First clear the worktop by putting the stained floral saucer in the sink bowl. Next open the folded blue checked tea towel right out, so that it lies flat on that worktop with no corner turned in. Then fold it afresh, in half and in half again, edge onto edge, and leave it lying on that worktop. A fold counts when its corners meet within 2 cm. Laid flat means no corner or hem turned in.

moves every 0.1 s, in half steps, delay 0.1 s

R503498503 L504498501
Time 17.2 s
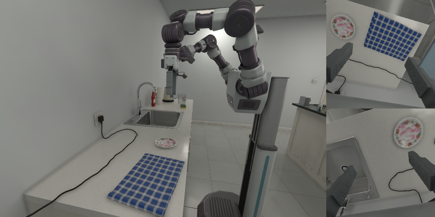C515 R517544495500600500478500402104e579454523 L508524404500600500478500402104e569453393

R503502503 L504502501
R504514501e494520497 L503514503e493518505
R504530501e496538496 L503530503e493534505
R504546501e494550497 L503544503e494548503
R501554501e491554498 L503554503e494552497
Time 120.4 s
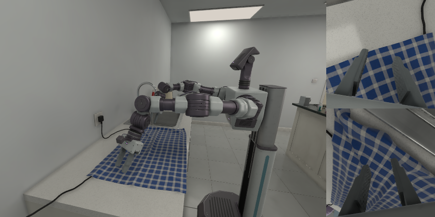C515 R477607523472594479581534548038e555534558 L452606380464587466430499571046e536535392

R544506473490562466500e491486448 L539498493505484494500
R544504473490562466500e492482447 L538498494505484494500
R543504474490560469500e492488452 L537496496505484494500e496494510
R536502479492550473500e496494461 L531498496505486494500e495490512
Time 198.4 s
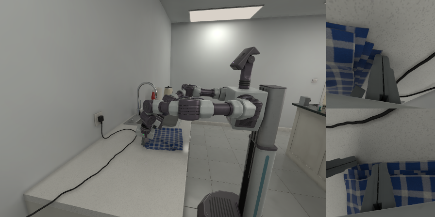C515 R473617475451581469499536593000e550541540 L467622460481594529402479504000e530543405

hold
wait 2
R500506500
R499512499
R499514499
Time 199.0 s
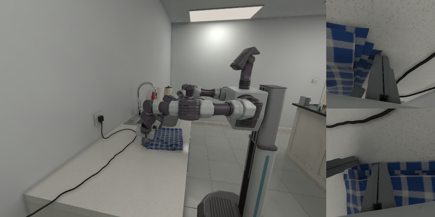C515 R473618475450581469499535593000e550541540 L467622460481594530402479504000e530543406

R501510501
R503506506
R502502510
R502502513
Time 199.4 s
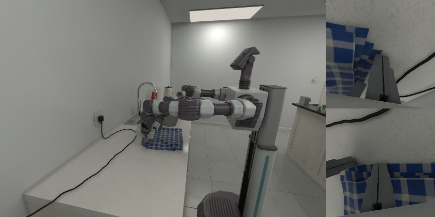C515 R472620475450581469499535593000e550543539 L467622460481594530402479504000e530543406

R503502514
R503502514
R503502514
hold
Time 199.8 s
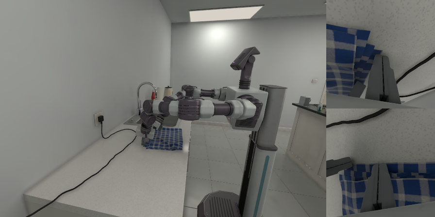C515 R473620477450581468498536593000e550543541 L467622460481594530402479504000e530543406

hold
hold
R502500507
R502496510
R502484510
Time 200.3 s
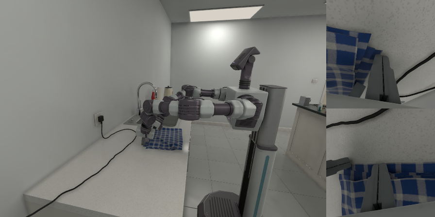C515 R473620478450581468499536593000e550543542 L467622460481594530402479504000e530543406

R505468507503496500500 L504506501
R523456516508484500500 L504490498
R547452529518468501500 L504472498
R567452542524456500500e519432542 L503452497499502501500
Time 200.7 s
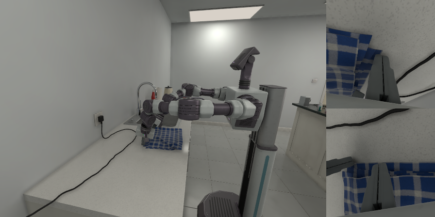C515 R474615479452582469495533594000e551538544 L467621460482594529402480504000e530542406

R577454543527452500500 L506442500497508503500
R568464533521458501500 L510456498490524505500
R553480516517464499500 L514476499485540508500
R541492508513470498500 L515492498481552509500
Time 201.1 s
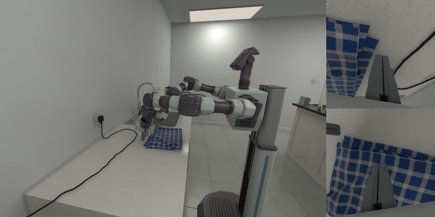C515 R487607487460586469467518593000e555525553 L467612460482594528403478511000e531537406

R536496506510474498500 L515496498481558512500
R537494504508476500500 L517498499479560511500e500474524
R537492504508476500500 L518494501478560512500
R538492503508474500500 L518494501478560512500
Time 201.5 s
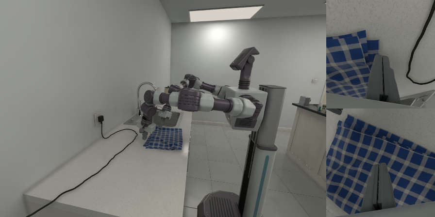C515 R494606488466589469450511586000e557521555 L470612459485596522416476549000e531532409

R537494504507474498500 L517496499479560511500
R536494503507474498500 L513496498479558511500
R534494504508476500500 L514496499481558512500
R537496504508476500500 L516494501481558512500
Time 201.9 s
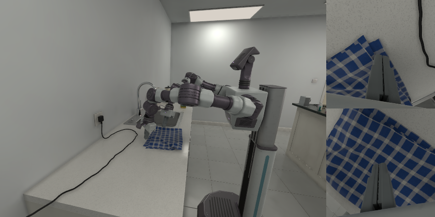C515 R500604489472591468435507576000e559518556 L472611459485598514445480581000e531527412

R538494505508476500500 L517494499479560511500
R537492504508476500500 L514494499478558512500
R536494506508476500500 L513494501479558514500
R531494504508478500500 L513496501482552511500
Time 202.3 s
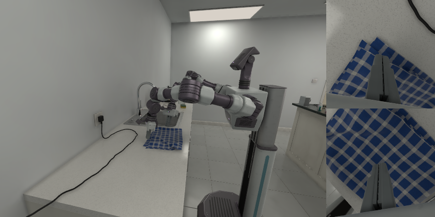C515 R506604489477592469425503566000e560515557 L475610458482598508479488597000e532523413

R528496504507480498500 L510496501485546508500e505480513
R520496502504488498500 L507498501490528505500e502488513
hold
hold
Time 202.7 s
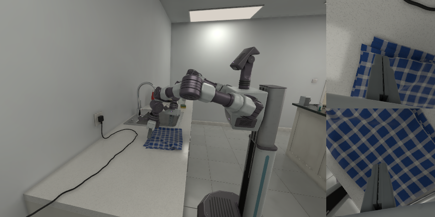C515 R512603490482594471416500554000e561512557 L476610458477597503515500599000e533519414

hold
L503498500
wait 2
L504496501
hold
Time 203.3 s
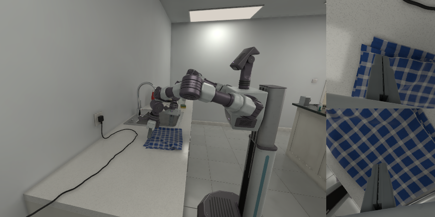C515 R512603490482594471416500554000e561512557 L476610458477597503515500599000e533519414

hold
L501498501
hold
hold
R507498487499496501530 L503496497500490500530
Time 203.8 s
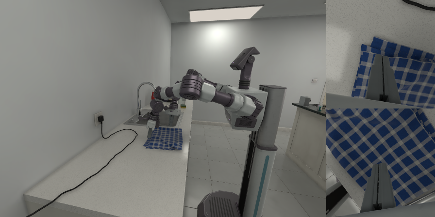C515 R512603490482594471416500554000e561512557 L476609458477597503515500599000e533519414

R512496473499492501500 L504494493500476500500
R517496455499486501500 L505492488500462497500
R519494444499484501500 L504492484501450496500
R521494438499482501500e490498455 L504490484501446496500
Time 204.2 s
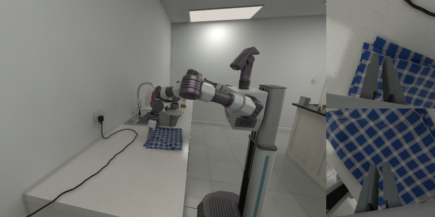C515 R514602485483594470413500550014e561512554 L476609457477597500501500600014e533519415

R521494435499482501500e491498456 L504490484501444496500
R521494435497480503500e493500458 L505490486501444496500
R521496435496480502500 L506492484501442496500
R521500438496482502500 L507494487500442497500e497500533
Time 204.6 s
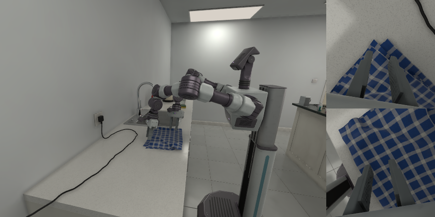C515 R517602474486593467408500540030e559511546 L476607454481598494468499595030e532520418

R519504438496484502500 L507498487499442499500e497498536
R515512443496486502500 L508504488497444500500e496502534
R513518444496488502500 L509508490497444500500e496506534
R512522446496488502500 L510510493499444501500e494510533
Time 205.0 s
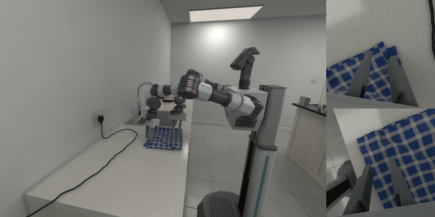C515 R521603460489592463404500528030e557513538 L477607451487598487430500572030e532520423

R510522444496488502500 L511512494499442501500e494516530
R509520446496488502500 L512512492499444501500e494516530
R509520449496490502500 L512512492497446500500e497514533
R510518457496492502500 L508508494497456503500
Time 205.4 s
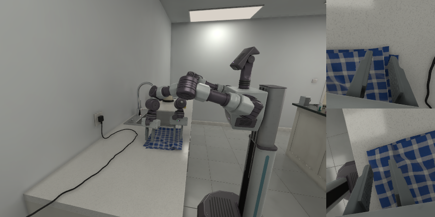C515 R522607449492591460402500520030e555517529 L479610449492598482408500540030e531521428

R509512470497494500500 L508506497499466501500
R506506484 L506502500499482501500
L506500500
hold
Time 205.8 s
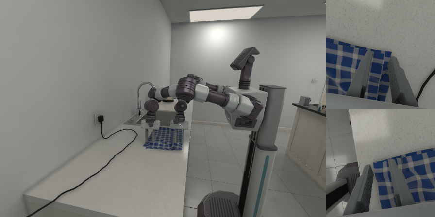C515 R524610442494591458401500515030e555521524 L480612448496598480401500516030e530523431

L504498501500500500500
hold
hold
R499510499 L504510498500500497500
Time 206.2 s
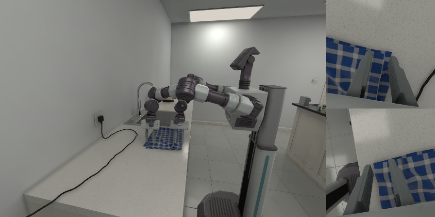C515 R524610442494591458401500515030e555521524 L480612448496598479401500516030e530523431

R497524494 L504522498
R497536492 L503534497498498496500
R497538492 L501536499498498496500
R497532494 L503532500e495524520
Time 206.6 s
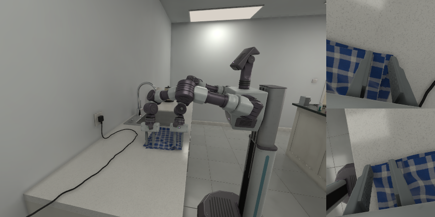C515 R523615440494591458401500515030e554524522 L480616447499598479401502515030e529526432

R500526500 L503522500501500499500
R501516501 L506514500
R504512501 L506512500
hold
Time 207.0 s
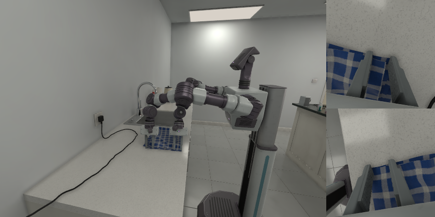C515 R522620440494591458401500515030e553528521 L480621447500598479401503515029e529529433

hold
R501508501
L503508500
hold
R501508501500500500490 L503508500500500500490
R496512502500500500490 L510512498500500500490
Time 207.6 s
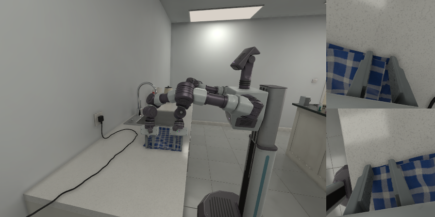C515 R522620440493590458401499515029e553528521 L480621448500598480401503515029e529529434

R489516500501500499490 L517516496499500501490
R487516499501500499490 L518516495499500501490
R487514502501500499490 L517514496500500500491
R492514503501500499493 L513514498499500499494
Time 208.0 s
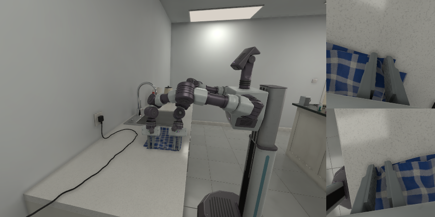C515 R520621439492590458401499515014e553529520 L482622447500598479401503514011e529529431

R497512503501500499495 L507512498499500499500
hold
hold
hold
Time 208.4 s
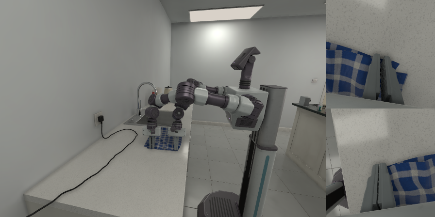C515 R519621439493590458401499515000e553530519 L483622447500598479401503514005e529529430

R500500503 L503512500500500500490
R502490504
R507474507500500497500
R513458509
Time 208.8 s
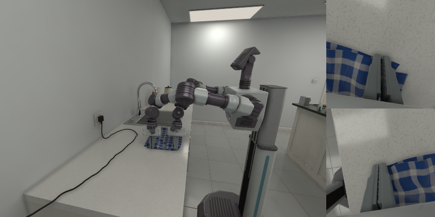C515 R519620440493591458401500515000e553529519 L483622447500598479401503514004e529529430

R519454515
R520458516
R513474512
hold
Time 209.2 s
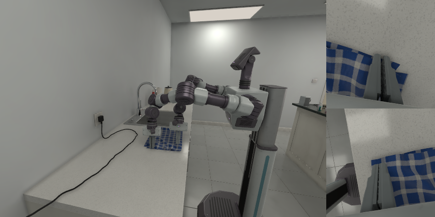C515 R522612442494591458401500515000e554523523 L483622447500598479401503514003e529529430

hold
hold
L501500501
hold
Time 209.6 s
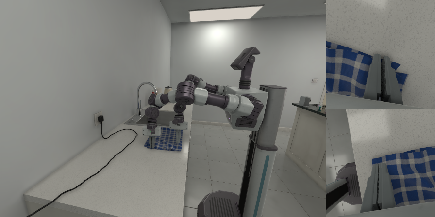C515 R522611442494591458401501515000e554522524 L483622447500598479401503514003e529529430

R501498501
L503506500
hold
hold
